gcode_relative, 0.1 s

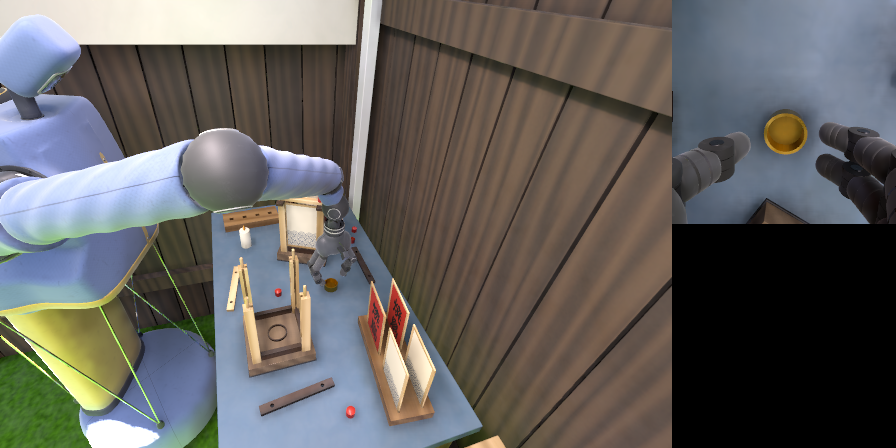R 767 1 841, 0 0 -100, -92 -39 0, 58, tips 0 -41 177, 15 40 178, -15 40 178. Base. Camera 735 -776 1626, 4 80 -60, 100 -1 5

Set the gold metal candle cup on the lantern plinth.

G91 G1 X-0.4 Y0.1 Z-5.1 A0.0 B0.0 C0.0 S58.8
